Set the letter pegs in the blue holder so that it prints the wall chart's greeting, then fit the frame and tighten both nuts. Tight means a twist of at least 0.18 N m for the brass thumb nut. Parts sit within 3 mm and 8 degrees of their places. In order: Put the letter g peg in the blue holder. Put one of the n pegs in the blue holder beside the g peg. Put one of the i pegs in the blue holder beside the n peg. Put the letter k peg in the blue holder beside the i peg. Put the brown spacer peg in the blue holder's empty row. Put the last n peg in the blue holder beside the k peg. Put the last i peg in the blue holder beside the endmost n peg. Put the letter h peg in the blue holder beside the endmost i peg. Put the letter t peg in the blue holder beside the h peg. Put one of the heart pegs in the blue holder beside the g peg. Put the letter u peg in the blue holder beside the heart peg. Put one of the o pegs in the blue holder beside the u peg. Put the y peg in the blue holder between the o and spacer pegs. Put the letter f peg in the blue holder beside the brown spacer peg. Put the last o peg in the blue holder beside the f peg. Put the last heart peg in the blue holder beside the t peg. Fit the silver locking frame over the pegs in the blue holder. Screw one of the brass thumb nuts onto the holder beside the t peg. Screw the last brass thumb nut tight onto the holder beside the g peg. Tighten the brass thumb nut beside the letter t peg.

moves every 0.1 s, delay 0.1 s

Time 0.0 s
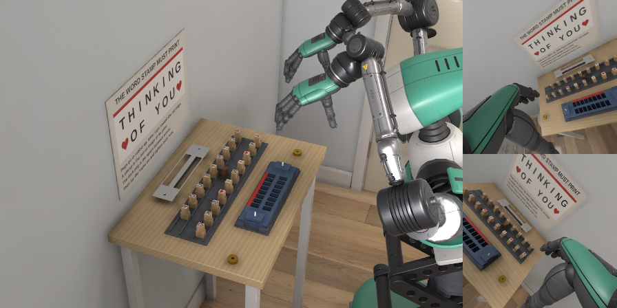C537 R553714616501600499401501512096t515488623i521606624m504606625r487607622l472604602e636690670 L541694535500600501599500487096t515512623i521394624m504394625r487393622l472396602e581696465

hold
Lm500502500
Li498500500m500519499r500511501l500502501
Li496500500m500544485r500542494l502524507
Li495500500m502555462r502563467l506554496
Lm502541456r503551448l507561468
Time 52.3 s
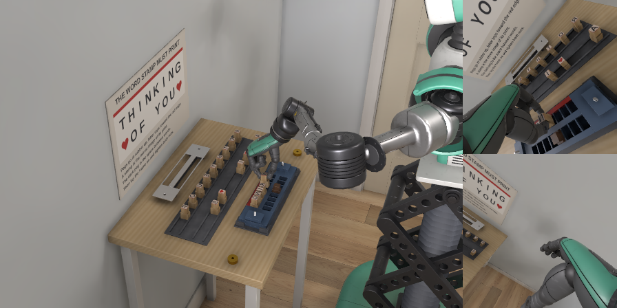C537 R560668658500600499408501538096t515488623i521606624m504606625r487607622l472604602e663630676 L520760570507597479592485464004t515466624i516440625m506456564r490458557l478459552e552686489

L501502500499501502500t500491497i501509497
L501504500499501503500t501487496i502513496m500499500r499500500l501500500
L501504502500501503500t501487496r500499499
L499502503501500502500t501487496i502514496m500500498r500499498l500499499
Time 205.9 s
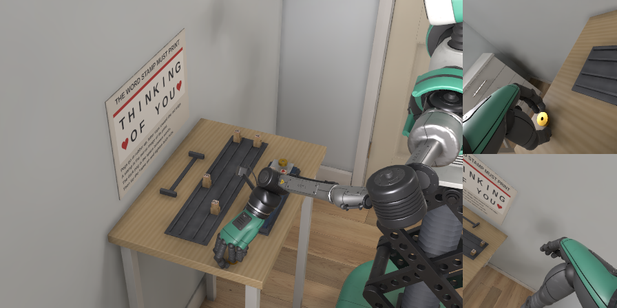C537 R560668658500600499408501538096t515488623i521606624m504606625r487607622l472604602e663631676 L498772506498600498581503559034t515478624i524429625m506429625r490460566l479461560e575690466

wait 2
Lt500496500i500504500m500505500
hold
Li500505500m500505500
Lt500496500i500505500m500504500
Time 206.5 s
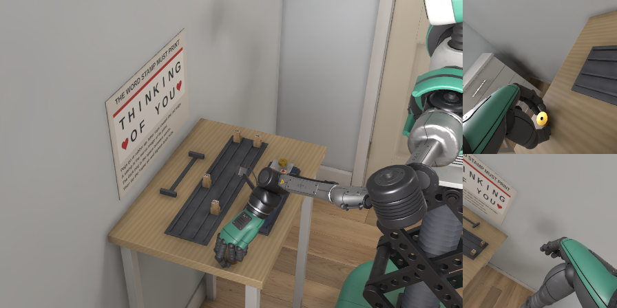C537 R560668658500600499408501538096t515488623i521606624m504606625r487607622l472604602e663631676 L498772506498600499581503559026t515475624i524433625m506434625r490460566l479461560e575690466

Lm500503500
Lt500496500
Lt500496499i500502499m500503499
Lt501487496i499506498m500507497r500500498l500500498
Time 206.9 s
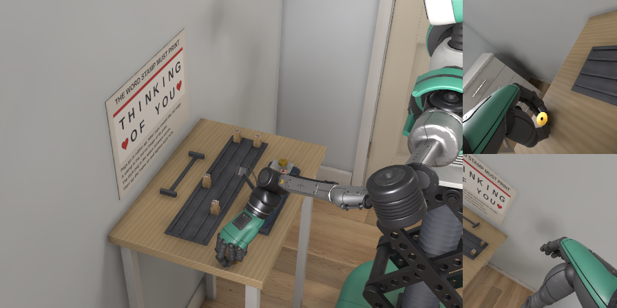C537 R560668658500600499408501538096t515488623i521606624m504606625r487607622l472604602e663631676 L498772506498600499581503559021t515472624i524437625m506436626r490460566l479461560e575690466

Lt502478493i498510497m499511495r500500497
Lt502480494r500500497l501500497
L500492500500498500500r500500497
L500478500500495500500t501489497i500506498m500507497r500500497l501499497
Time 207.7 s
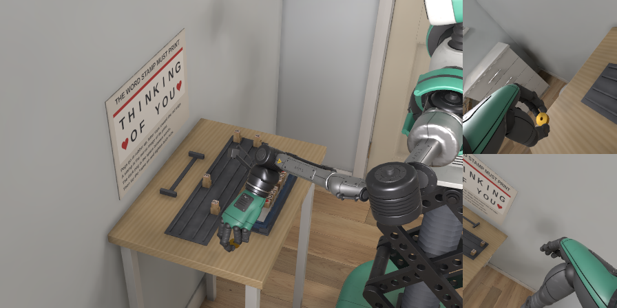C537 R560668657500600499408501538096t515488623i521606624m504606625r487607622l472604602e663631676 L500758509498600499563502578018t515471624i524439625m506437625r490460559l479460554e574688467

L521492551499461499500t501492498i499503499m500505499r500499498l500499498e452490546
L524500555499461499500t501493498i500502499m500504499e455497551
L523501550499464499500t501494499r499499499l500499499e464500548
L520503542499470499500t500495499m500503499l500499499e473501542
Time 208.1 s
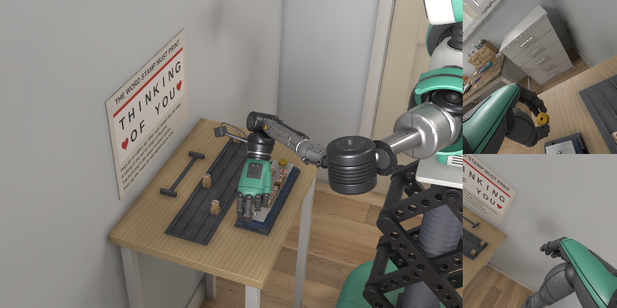C537 R559668658501600499408501538096t515488623i521606624m504606625r487607622l472604602e663630676 L510755531499600497509503600019t515471624i524438625m506437625r490459557l479459552e553685488

L513503528500479499500i499502500r499499500e484500528
L506502513r500499500
Ll500500501
Lt500497499i500501500m500502499r500500501
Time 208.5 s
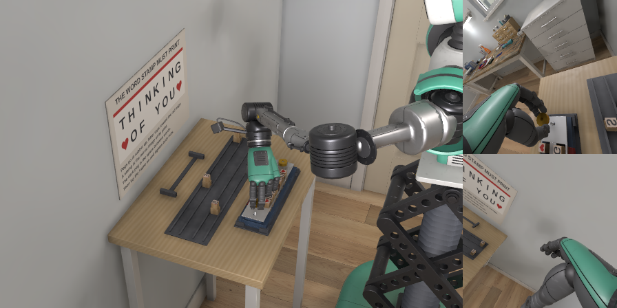C537 R560668658501600499408501538096t515488623i521606624m504606625r487607622l472604602e663630676 L513755538500600497490503599019t515472624i523438625m506437626r490458557l478459551e549685495

Lr500500502l501501502
L500501501500499500500r500501502l501501502
L499506502r500501502
L498512503
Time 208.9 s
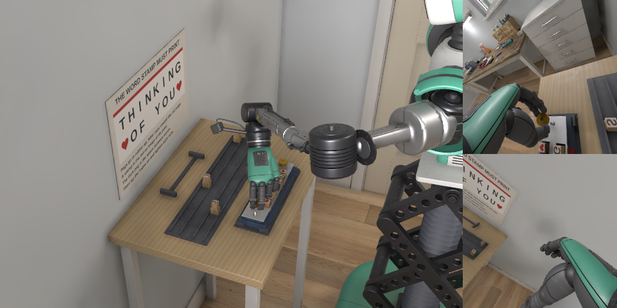C537 R560668658500600499408501538096t515488623i521606624m504606625r487607622l472604602e663630676 L513756539501600497489503599020t515472624i524438626m506437625r490459559l479460554e549685496

L499513501t501496499m500503499
L500509500t501494499i500503499m500504499
L500504500r500499499
Lt500494499l500500499
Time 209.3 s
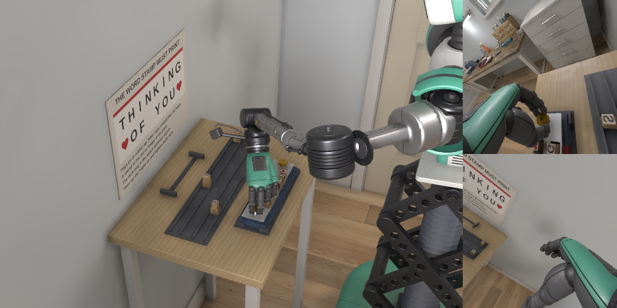C537 R560668658501600499408501538096t515488623i521606624m504606625r487607622l472604602e663630676 L512760539501600497489503599019t515472624i524438625m506437626r490459560l479460554e548687497

hold
Lt500495499i499502500
Lt500496499i499501500m500503499
L500500500r500500501l501500501
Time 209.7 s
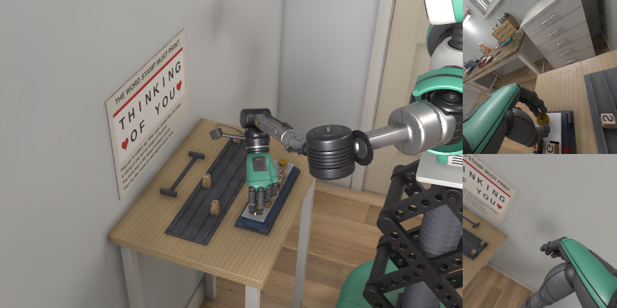C537 R560668658500600499408501538096t515488623i521606624m504606625r487607622l472604602e663630676 L512760539501600497489503599019t515472624i523438626m506437626r490458559l478460553e548687497

L500502499
L500503499t500496499r500501501
L500503499t500497499m500502499r500501501l500500501
L500502500
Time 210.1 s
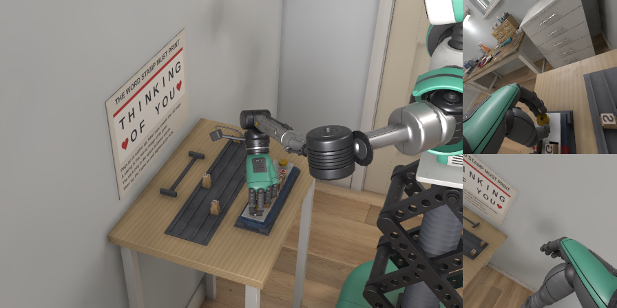C537 R560668658500600499408501538096t515488623i521606624m504606625r487607622l472604602e663630676 L512761539501600497489503599020t515472624i523438626m506437626r490459560l479460554e548687497

Lt500496499r500500501l500500501
Lm500503499
Lt500494499i500502499
Lr500500499l500500499
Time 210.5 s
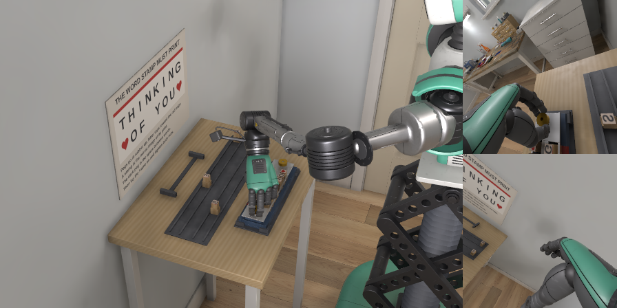C537 R560668658500600499408501538096t515488623i521606624m504606625r487607622l472604602e663630676 L512762539501600497489503599019t515472624i523438625m506437625r490459561l479460555e548688497

Lt501493499i500503499m500504499
L501501500t501488497i499505498m500507497r500499498l500500498
L501503500t501485496i499507498m500508497r500499498l500499498
L501503500r500499497
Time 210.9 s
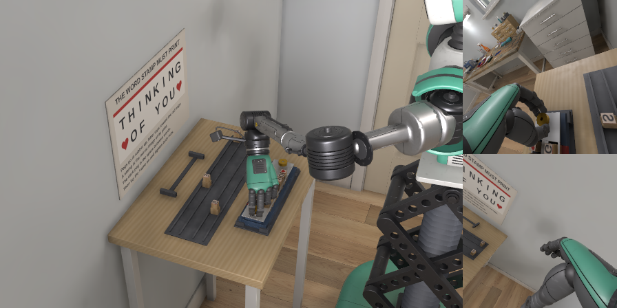C537 R560668658500600499408501538096t515488623i521606624m504606625r487607622l472604602e663630676 L513762539501600497489503599018t515471624i523439625m506437625r490458559l478460554e548688497

L501502500500502500500l501499498
L501500500500512500500m499509497r500499498l500499498
L501500500501525500500t501488497i499506498m499508497
L500500500501541500500e510493481
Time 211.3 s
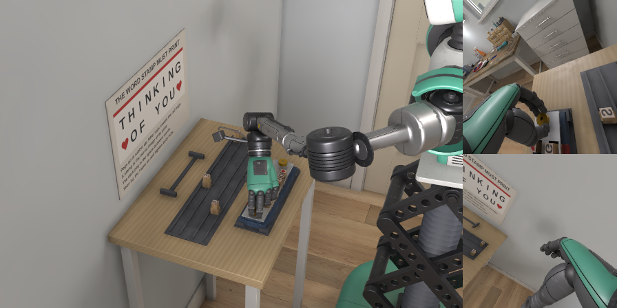C537 R560668658501600499408501538096t515488623i521606624m504606625r487607622l472604602e663630676 L513763539500600497506503600017t515471624i524439625m506437626r490457557l478458551e549687495

L500500500500553500500t501486496m500508497
L501500500500559500500t501485496i499507498m500508497r499500499
L501501499500560500500t501484495e532498457
L501501499501561500500t501485496i499506498
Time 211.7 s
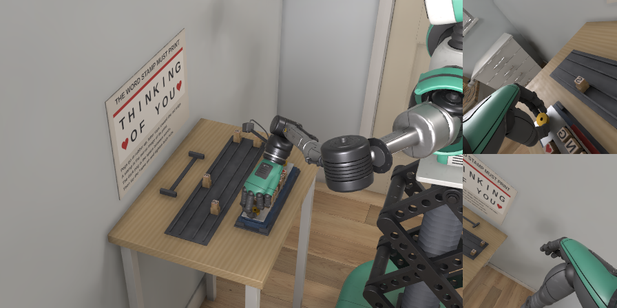C537 R560668658501600499408501538096t515488623i521606624m504606625r487607622l472604602e663630676 L513763539498600498575502567017t515471624i524439625m506438625r490457556l478458551e558685481

L501501499501561499500
L501501499500560500500t500486496
L500502498500558500500
L500502498501552500500m500507497
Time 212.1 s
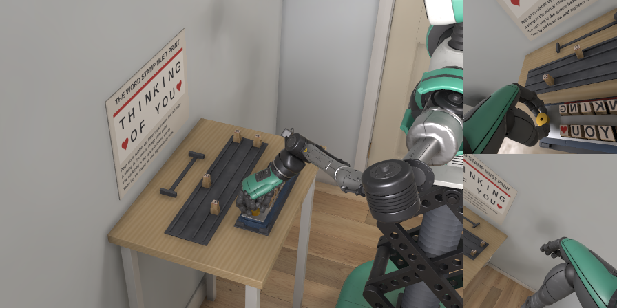C537 R560668658500600499408501538096t515488623i521606624m504606625r487607622l472604602e663631676 L513763539498600499599502489017t515471624i524439625m506438625r489457556l478458551e577689465

L500502498501544499500
L500502498501540499500
L500502498501538499500
L499502498502536500500
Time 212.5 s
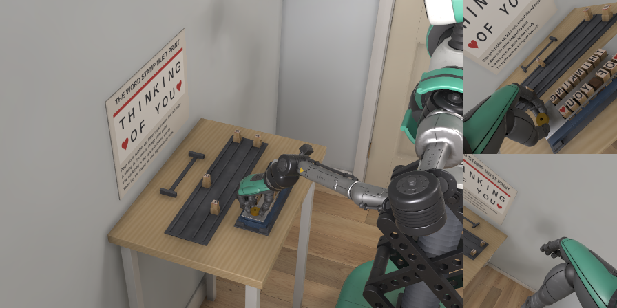C537 R560668658500600499408501538096t515488623i521606624m504606625r487607622l472604602e663631676 L513763539498600500580501440017t515471624i524439625m506438625r489457556l478458551e583690461

L499502498501535499500t500485495m500508497
L499502498501537499500
L499502499501540499500
L499501499501542499500t500484495i499507498m500509497
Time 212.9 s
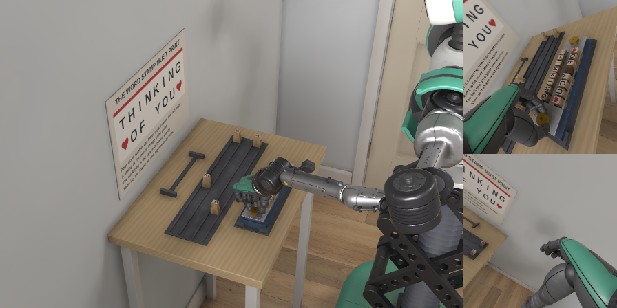C537 R560668658500600499408501538096t515488623i521606624m504606625r487607622l472604602e663631676 L513763539498600502540502408017t515471624i524439625m506438625r489457556l478458551e582690462

L499501499500548498500t500483495
L498501499500555498500t500482495i499508498m499510496
L498501500501559498500t500483495
L498501500501561498500
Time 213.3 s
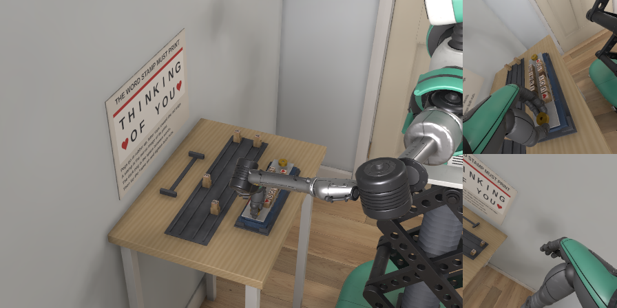C537 R560668658500600499408501538096t515488623i521606624m504606625r487607622l472604602e663631676 L513763538500600502471502404017t515470624i524439625m506437625r489457556l478458551e569688470

L499501501500561499500t500485496i498507498m500509497e460499545
L499501501499561499500t500486496
L499500501499561499500t500486496i499506498m500508497e469498546
L499501501499561498500t500487496i499506498
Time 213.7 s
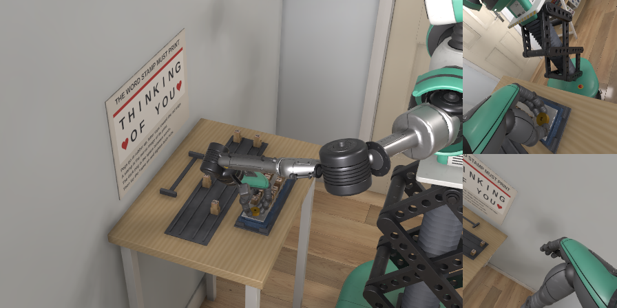C537 R560668658500600499408501538096t515488623i521606624m504606625r487607622l472604602e663630676 L513763538501600502409502458017t515470624i524439625m506438625r489457556l478458551e554688486

L499500502499561499500i499505498e481494537
L499500502499561499500t500488496m500507497
L499500501499550499500t499488497e492492520
L500500501499533499500t499487496i499506498m499508497
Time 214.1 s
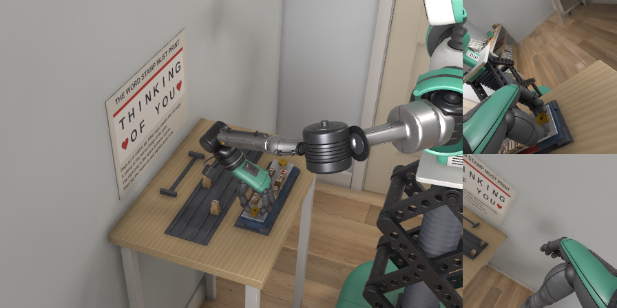C537 R560668658500600499408501538096t515488623i521606624m504606625r487607622l472604602e663631676 L513763538502600500409502541017t515470624i524438625m507437625r489457556l478458551e547686500

L500500501499516500500t500484495i499508498m499509496
L500500501499506500500t500483495m499510496
hold
hold
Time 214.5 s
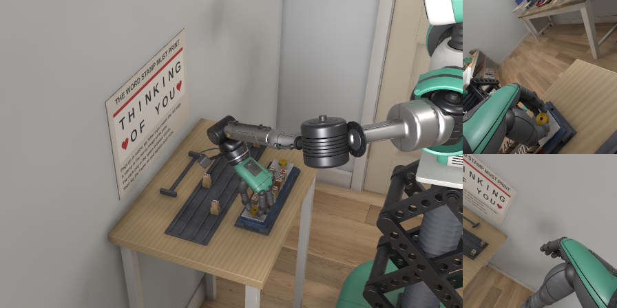C537 R560668658501600499408501538096t515488623i521606624m504606625r487607622l472604602e663631676 L513763538502600498420502559017t515470624i524439625m506437625r489457556l478458551e546685503

L501500501500499500500t500490498i499504499m500506498
Lt500497500i500501500m500502500
L501500501500498500500t500501500i500499500m500499500
L500500501500493500500i500499500m500499500
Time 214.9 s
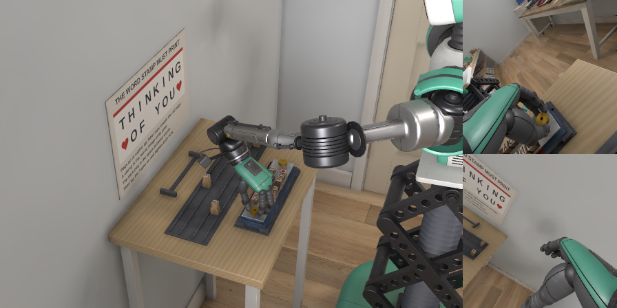C537 R560668658500600499408501538096t515488623i521606624m504606625r487607622l472604602e663631676 L513763539502600498419502559019t515471624i524438625m506437626r489457556l478458551e546685503

L500499500500474500500t500502499i500498499m500498499e502503495
L500497500500454500500t500502500i500498500m500498500
L500495499500442500500t500504500i500496500m500496500e509502479
L501495499500440500500t500502500i500496500m500497500e514502470
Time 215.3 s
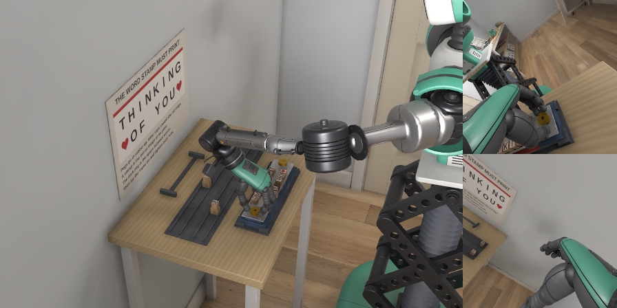C537 R560668658501600499408501538096t515488623i521606624m504606625r487607622l472604602e663631676 L513762539503600499400503508025t515474624i524435625m506434626r489457556l478458551e547686498

L501495499501440501500i500496500m500497500r500500501l500500501e520500462
L501497499501440501500r500502504l501502504e526501457
L500497499500439501500i499499500r500501503l501503504
L501499499500439500500r500502506l501501503
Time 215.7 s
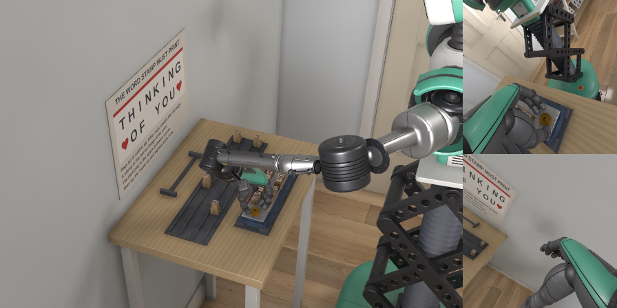C537 R560668658501600499408501538096t515488623i521606624m504606625r487607622l472604602e663630676 L513761539502600501428502431029t515475624i524431625m506431626r490459559l478460554e557687482

L501499500501439501500r500500504l500500502
L501499500501440501500t500501501r500500504l500500502
L501499500501444501500r500500502
L501499500500449501500r500500502l501500502
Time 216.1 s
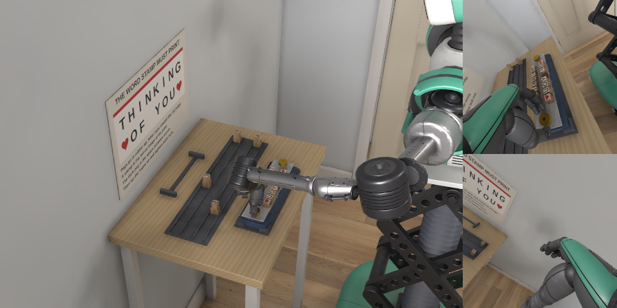C537 R560668658501600499408501538096t515488623i521606624m504606625r487607622l472604602e663630676 L513761538501600502502502400030t515476625i523431625m506431626r490459564l478460556e573688467

L501500501500454502500r500500502
L500500501500458502500l501500502
L500499501500461501500r500501501
L501499501500462501500
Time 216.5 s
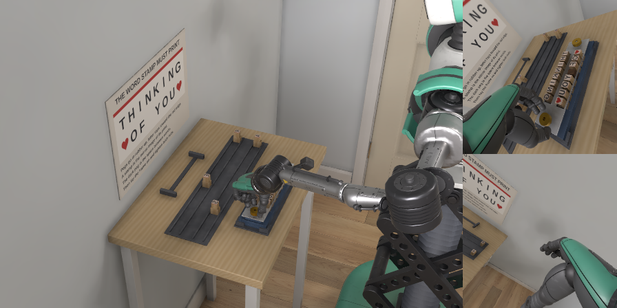C537 R560668658501600499408501538096t515488623i521606624m504606625r487607622l472604602e663630676 L513761538499600501559501419030t515476625i523431625m506431626r490459566l479460559e583689461

L501499501500463501500l500500501
L500499501500463501500
L499499501500461501500
L499499501499455501500
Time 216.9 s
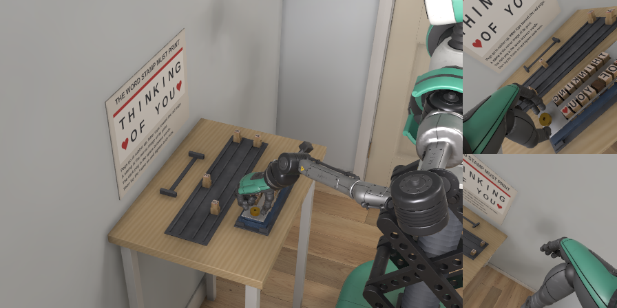C537 R560668658500600499408501538096t515488623i521606624m504606625r487607622l472604602e663630676 L513761538499600501588502453030t515476625i523431625m506431626r490460566l478461559e584689461

L500499501499450501500
L500499501499445501500e457497526
L499499501499442501500
L498499500498440501500e448494543
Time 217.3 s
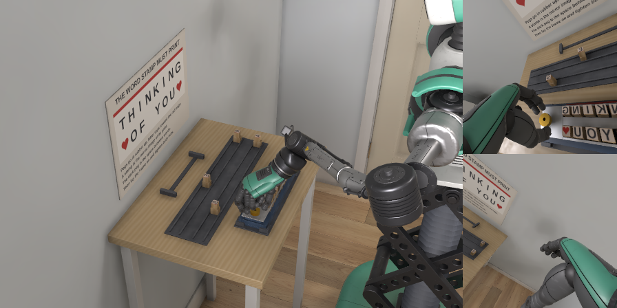C537 R560668658500600499408501538096t515488623i521606624m504606625r487607622l472604602e663630676 L512761539497600501595502532030t515476625i523431625m506431626r490460566l478461559e569689470

L500503500499439499500e452495548
L500503500498439499500
L501503501498440499500
L502504501498454499500e479504532
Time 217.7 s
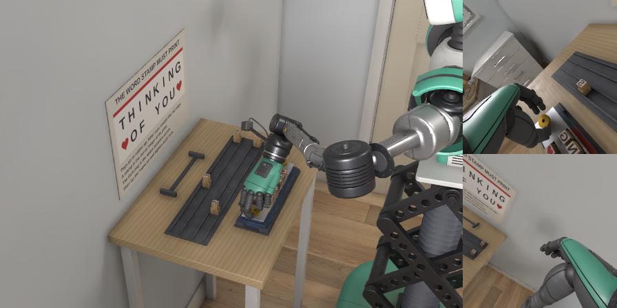C537 R560668658500600499408501538096t515488623i521606624m504606625r487607622l472604602e663630676 L512762539498600499548502588030t515476625i523431625m506431626r490460566l478461559e556688484

L502505501499471499500
L501503500499487499500
L501501500500495499500
hold
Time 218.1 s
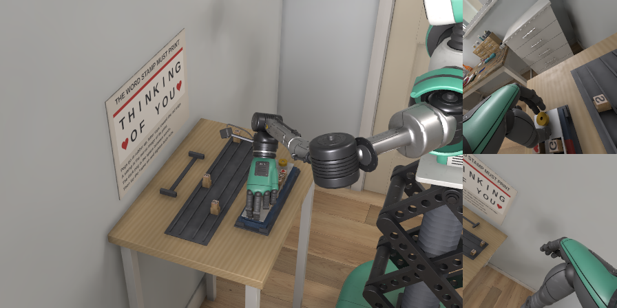C537 R560668658500600499408501538096t515488623i521606624m504606625r487607622l472604602e663631676 L513763539500600497513503599030t515476625i523431625m506431626r490460566l478461559e550690493

L500500500500500500500
hold
Lt500494500i500504500m500505500
hold
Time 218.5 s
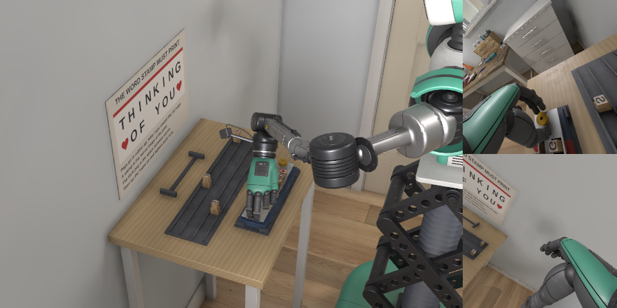C537 R560668658500600499408501538096t515488623i521606624m504606625r487607622l472604602e663631676 L513763539500600497513503599028t515475625i523432625m506432626r490460566l478461559e550690493

Lt500494499i500504500m500506499
Lt500498499m500501499
Lt500491497i500503499m500504498r500500499l501500499
Lt501485495i499505498m500506497r500500497l501500497
L500499500500504500500t501482495i499507498m500508497
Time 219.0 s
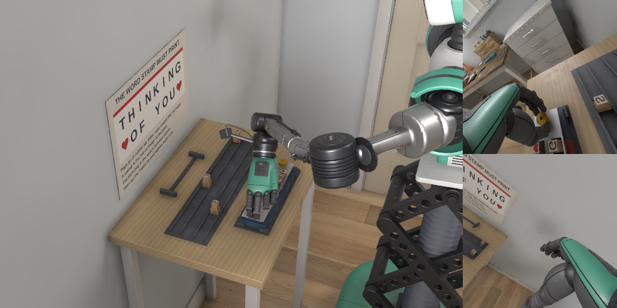C537 R560668658501600499408501538096t515488623i521606624m504606625r487607622l472604602e663631676 L513764539500600498513503599019t515470624i524436625m506436625r490460565l479460558e550690493

L501499499500515500500t502480494i499508498m500509497r500500497
L501500498500529500500t502479493i499509497m500510496r500500497l500500498
L500500498500543500500t502480493l500500498
L500500499500553500500t501478492i498510497m499511496r500500497l500499498
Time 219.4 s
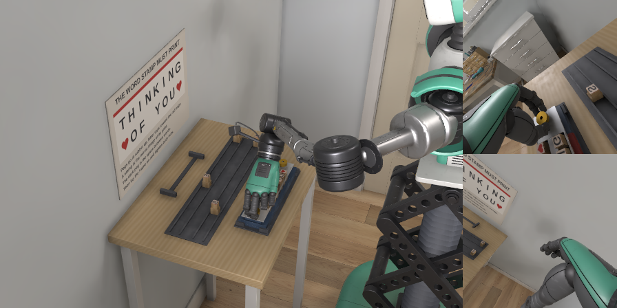C537 R560668658500600499408501538096t515488623i521606624m504606625r487607622l472604602e663631676 L513764539499600498548503588017t516469624i524437624m506437624r490460561l479460555e553689487

L500500499500558500500t501476491i498510497m499511496r500499497l501499498e534495457
L500500499501559500500t502474489i498511496m499512495l500499498
L500500499501558499500t501475490r500499498l500499498
L500500499500557500500t501476491i499510497m501510496r500499498l500499498
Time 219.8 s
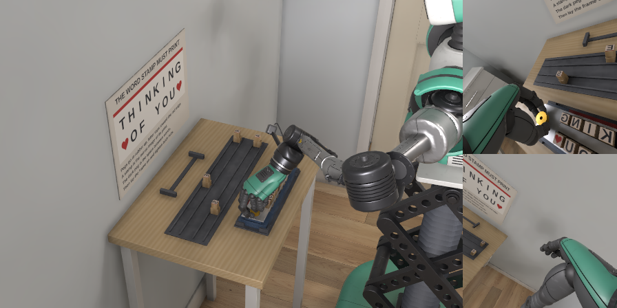C537 R560668658500600499408501538096t515488623i521606624m504606625r487607622l472604602e663631676 L513764539498600499593502536016t517468624i523437624m505438624r490459558l479459553e564688475

L499500499500555500500
L499501500501552500500t499478492r500499499
L499501500502546500500t499479492i498509497m500509496r500499499l500500499
L500501500502541500500t499480493i498508498m500508497
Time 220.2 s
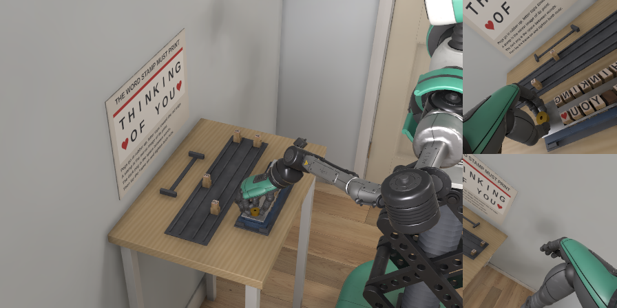C537 R560668657500600499408501538096t515488623i521606624m504606625r487607622l472604602e663631676 L513764538498600500593502463016t517469624i524437625m506437625r490458557l478458551e581690462

L500501500501537499500t499482494i499507498r499499499
L500501500501536499500i499507498m500508497
L499501501501536500500t499483494
L500501501501537500500r500499500
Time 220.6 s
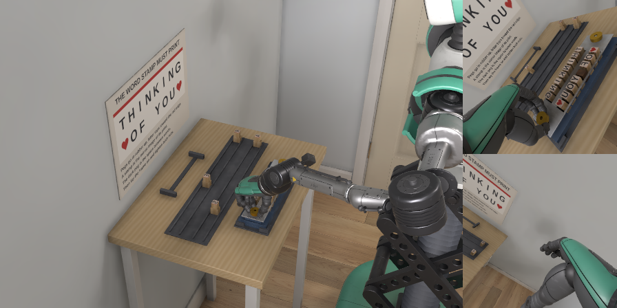C537 R560668658500600499408501538096t515488623i521606624m504606625r487607622l472604602e663631676 L513763538499600501562502422017t516469624i524437625m506437625r490458556l478458551e584690461

L500501500501540499500
L500501501501544499500t499481494i498508498
L500501501501549499500t500479492i498509497m500509496e465495521
L500500501500553499500
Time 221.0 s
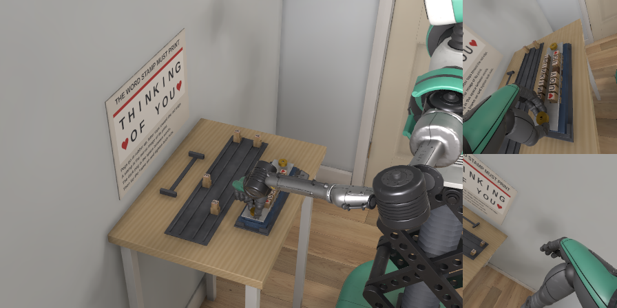C537 R560668658500600499408501538096t515488623i521606624m504606625r487607622l472604602e663631676 L513764538499600502509502400017t516469624i524437625m506437625r490457556l478458551e577689465

L499500501500557499500
L500500502500559498500t500478492m500510496
L500500502500559498500t500477492i499510497e460499545
L500500502499559499500
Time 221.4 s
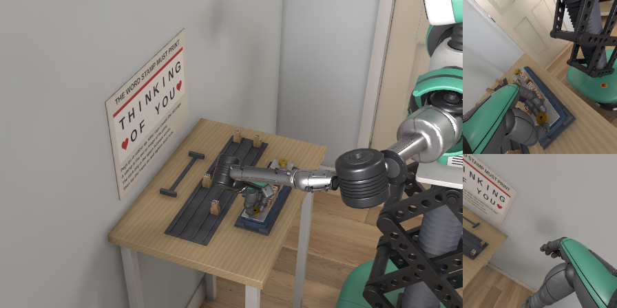C537 R560668658500600499408501538096t515488623i521606624m504606625r487607622l472604602e663631676 L513764538501600503436503423017t515469624i523437625m506437624r490457556l478458551e561688477

L500500501499559499500t500477492
L501500501499558499500t500479492i498509497e477498540
L501500501499558499500t500480493m499509497
L501499501499559500500i498508497e487493528
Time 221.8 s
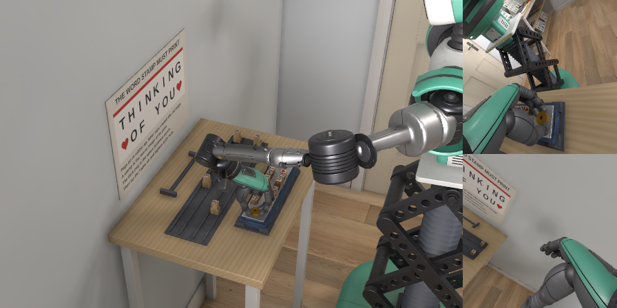C537 R560668658501600499408501538096t515488623i521606624m504606625r487607622l472604602e663631676 L513764539502600501400502494016t516469624i524437625m506437625r490457556l478458551e549688494

L501499501499554500500t500481494
L501499501499539499500
L500499500499522499500
L500499500499509500500
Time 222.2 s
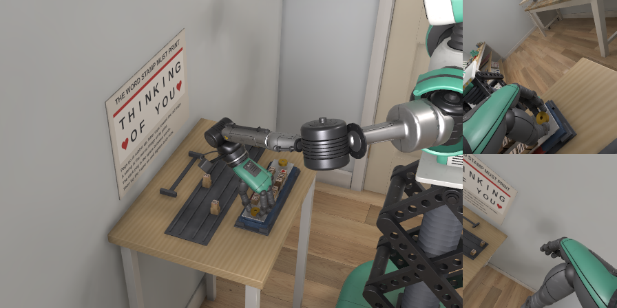C537 R560668658501600499408501538096t515488623i521606624m504606625r487607622l472604602e663631676 L513764539503600500417502555017t516469624i524437624m505437625r490457556l478458551e546686502

Lt499483494i498508498m501508497
Lt498488497i499505499m501505498
hold
Lt498489497
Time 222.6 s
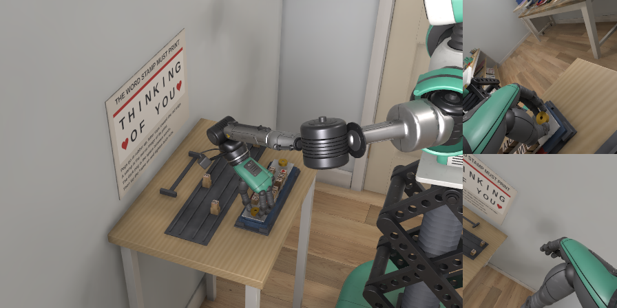C537 R560668658500600499408501538096t515488623i521606624m504606625r487607622l472604602e663631676 L513764539502600499419502559018t515469624i524436625m506436625r490457556l478458551e546686503

L501500500
Lt499493498i499503499m500504499
Lt500498500i500501500m500501500
L501499500500499500500t500501500i500499500m500499500
L501499500500498500500t500501500i500498500m500498500
